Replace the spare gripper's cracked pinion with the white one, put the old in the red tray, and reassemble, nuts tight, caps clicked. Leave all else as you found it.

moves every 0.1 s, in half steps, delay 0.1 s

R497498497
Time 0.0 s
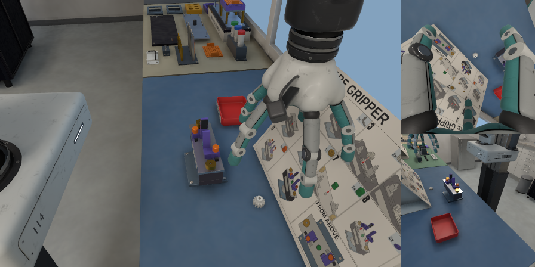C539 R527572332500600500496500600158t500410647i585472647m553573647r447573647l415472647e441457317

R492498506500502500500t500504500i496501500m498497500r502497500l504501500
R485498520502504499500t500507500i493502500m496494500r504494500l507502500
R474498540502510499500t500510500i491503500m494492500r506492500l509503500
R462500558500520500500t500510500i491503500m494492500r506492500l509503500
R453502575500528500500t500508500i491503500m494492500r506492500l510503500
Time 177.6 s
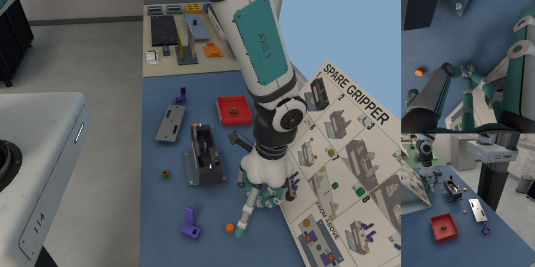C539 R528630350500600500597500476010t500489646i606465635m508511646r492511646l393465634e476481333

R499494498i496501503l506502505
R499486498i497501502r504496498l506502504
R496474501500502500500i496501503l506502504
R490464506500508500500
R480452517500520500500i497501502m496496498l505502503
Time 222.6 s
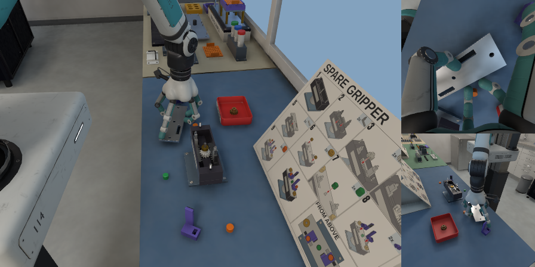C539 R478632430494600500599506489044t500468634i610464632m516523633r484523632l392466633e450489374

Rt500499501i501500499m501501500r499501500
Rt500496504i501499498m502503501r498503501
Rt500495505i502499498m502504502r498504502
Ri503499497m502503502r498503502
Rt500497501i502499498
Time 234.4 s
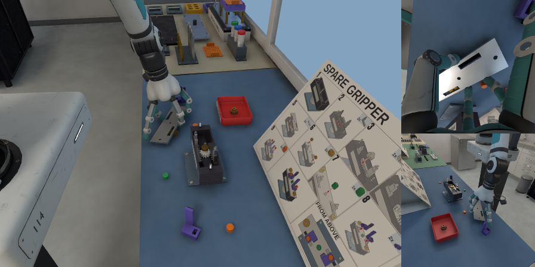C539 R473630428521598499593480469062t500463647i616462626m523533647r477533647l386463628e439484375

hold
R500496497
R500492497
R499488498500500503500
R499484498501500507500
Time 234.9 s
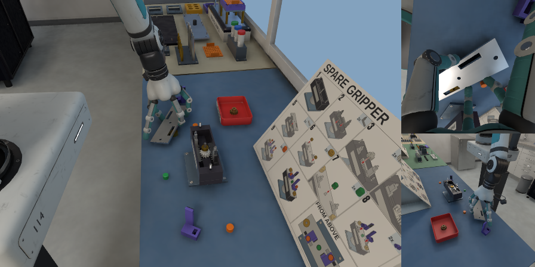C539 R473629428520598499593481469062t500463646i616462626m523533647r477533648l386463628e439483375

R502480499502500512500
R503478497500500516500
R502476499501500517500
R500476497501500517500
R500478497500500516500
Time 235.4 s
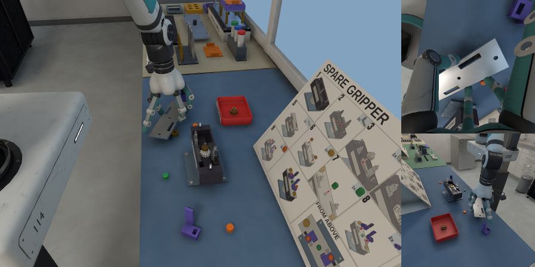C539 R473624428507600500595494469062t500463646i616462626m523533647r477533648l386463628e442481371

R500480500500500513500
R500486500501500507500
hold
hold
hold
R499486496500498500500
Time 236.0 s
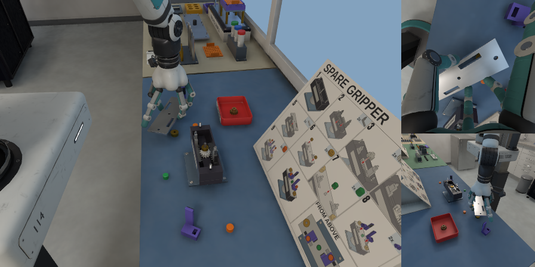C539 R473622428501600500595500469062t500463646i616462626m523533647r477533648l386463628e443480370

R502472490
R512460474500494500500
R522454455498488501500
R532448439500482500500
R538446427500478500500
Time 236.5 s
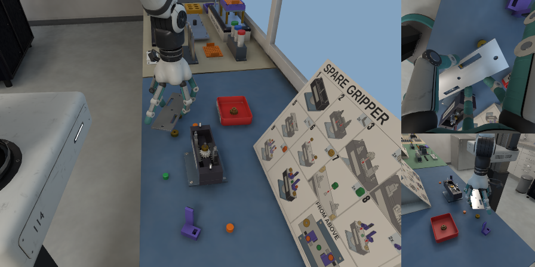C539 R478612420500600500598500478062t500463646i616462626m523533647r477533648l386463628e443473361

R541448419500474500500
R544452416498472501500
R545458413497472500500
R545462413499472498500
R543472417499476498500
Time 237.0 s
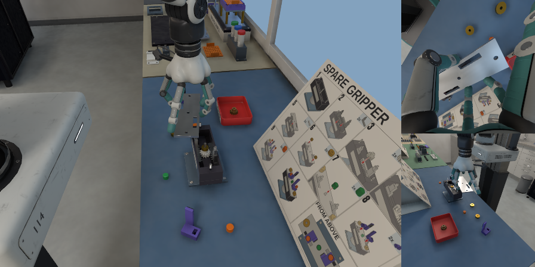C539 R490600398500600501600500503062t500463646i616462626m523533647r477533648l386463628e442464344

R539486425500480500500
R531504443498486501500
R519520461497492500500
R509528480499496498500
R501526492
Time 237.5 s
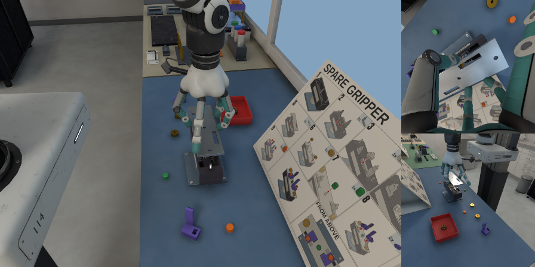C539 R497603385500600500599500515062t500463646i616462626m523533647r477533648l386463628e446464340

R499514498
hold
hold
hold
R497504497497498500500
R497510497494498499500
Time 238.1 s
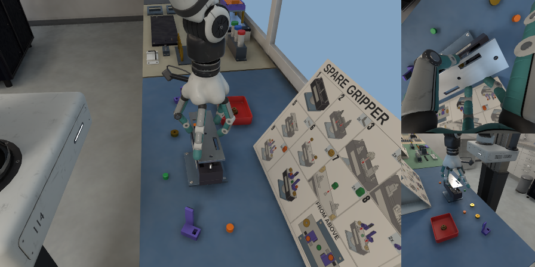C539 R497605384500600500599500515062t500463646i616462626m523533647r477533648l386463628e447465341

R499512498
R499508498
R499506498
R499506498
R499504498
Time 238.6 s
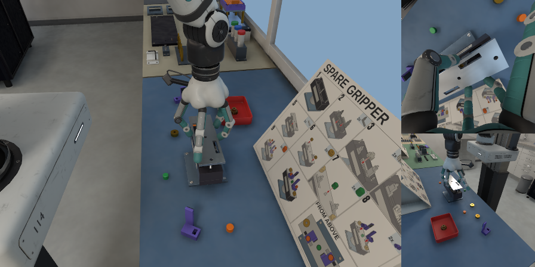C539 R497608384500600498599500516062t500463646i616462626m523533647r477533648l386463628e449466343

R499502498
R497500497
R495500497
R497500497
hold
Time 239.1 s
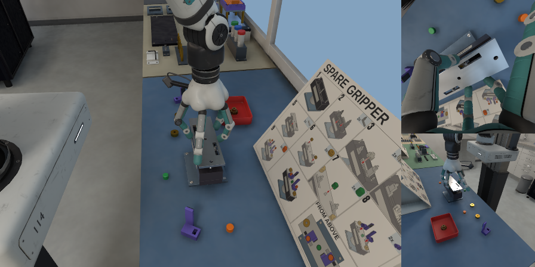C539 R497609384500600498599500516062t500463646i616462626m523533647r477533648l386463628e449467344

R500500500
R499500498
R497500497
R497498497
hold
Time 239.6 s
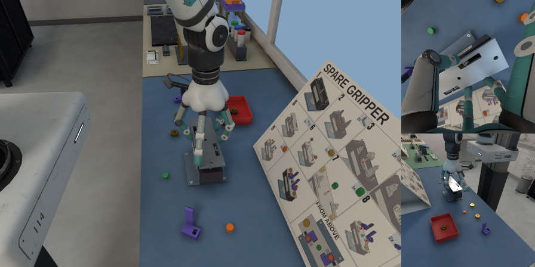C539 R497610384500600498599500516062t500463646i616462626m523533647r477533648l386463628e450467344

hold
R499502498
R497506497
R497508497
R499506498
R499504498
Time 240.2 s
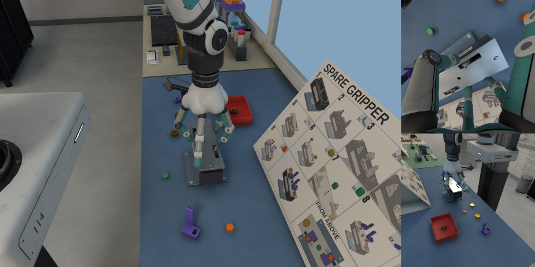C539 R497612384500600498599500516062t500463646i616462626m523533647r477533648l386463628e451468345

R499504498
R497502497
R497502497
hold
hold
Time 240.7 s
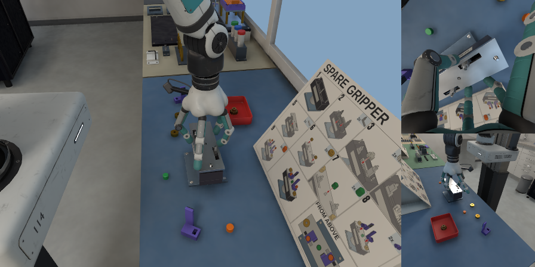C539 R497613384500600498599500516062t500463646i616462626m523533647r477533648l386463628e451468346

hold
R497500500
R497502500
R499502498
R499502498
